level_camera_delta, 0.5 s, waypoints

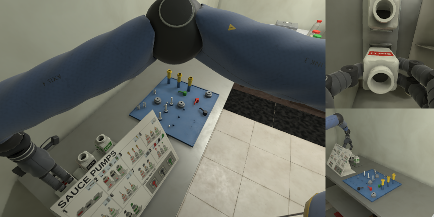R -380 585 197, 2 100 -2, 85 -3 -52, 50, tips 0 -36 176, 15 36 178, -15 36 178. Base. Camera 729, 0 74 67, 100 -1 0

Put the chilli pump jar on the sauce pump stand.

R502543500500502500486t500528491i500478494m500478494 B500500500
